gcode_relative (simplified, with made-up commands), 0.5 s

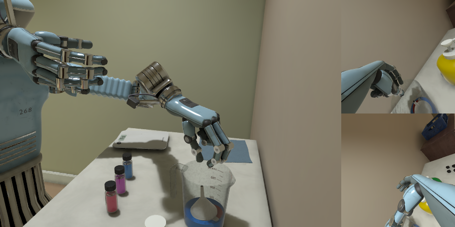R 528 -35 1176, 56 82 -10, 80 -57 -20, 108, tips 16 23 126, 25 155 127, 7 155 127, -11 156 122, -28 156 103. L 705 121 934, 12 -4 -99, -98 16 -13, 17, tips 17 -73 126, 26 -105 128, 7 -106 128, -10 -63 71, -21 -61 63. Camera 897 -382 1224, -47 82 -32, 87 50 0

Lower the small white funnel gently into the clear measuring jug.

T2 G91 G1 X-47.6 Y7.3 Z40.7 A-0.6 B-8.4 C0.1 S66.6
T2 M100 (thumb) 0.5 24.3 2.5
T2 M100 (index) 0.1 -26.2 0.1
T2 M100 (middle) 0.0 -26.2 0.1
